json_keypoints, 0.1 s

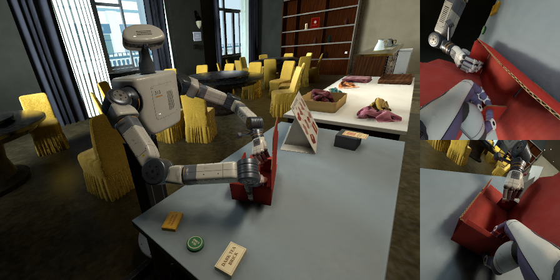R 601 -106 29, -1 5 -100, -8 100 5, 20, tips 15 33 122, 21 67 125, 4 69 124, -12 70 121, -27 69 109. L 583 126 39, 44 1 -90, -10 99 -4, 0, tips 16 -36 105, 19 -51 107, 7 -45 63, -10 -43 56, -22 -42 51. Base. Camera 830 -783 597, -47 79 -40, 87 48 -8
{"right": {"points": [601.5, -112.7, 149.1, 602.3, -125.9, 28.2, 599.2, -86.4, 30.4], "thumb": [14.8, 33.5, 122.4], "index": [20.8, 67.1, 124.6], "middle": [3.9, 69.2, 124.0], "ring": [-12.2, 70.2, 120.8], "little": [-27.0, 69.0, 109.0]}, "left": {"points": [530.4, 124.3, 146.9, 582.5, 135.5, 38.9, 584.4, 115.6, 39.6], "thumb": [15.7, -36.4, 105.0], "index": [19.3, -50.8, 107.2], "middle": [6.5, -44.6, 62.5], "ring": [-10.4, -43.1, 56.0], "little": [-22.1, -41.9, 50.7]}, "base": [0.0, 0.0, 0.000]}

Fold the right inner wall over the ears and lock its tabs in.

{"right": {"points": [603.3, -110.6, 146.2, 603.0, -115.0, 25.8, 601.5, -95.1, 26.8], "thumb": [19.8, 65.5, 107.4], "index": [19.8, 46.1, 117.6], "middle": [3.9, 59.2, 121.0], "ring": [-12.2, 65.2, 119.8], "little": [-27.0, 67.0, 109.0]}, "left": {"points": [530.1, 125.2, 133.5, 580.6, 136.9, 24.8, 582.5, 116.8, 25.4], "thumb": [20.6, -58.0, 92.0], "index": [24.7, -30.5, 91.1], "middle": [6.5, -44.7, 62.5], "ring": [-10.7, -42.6, 55.8], "little": [-21.4, -41.1, 51.4]}}
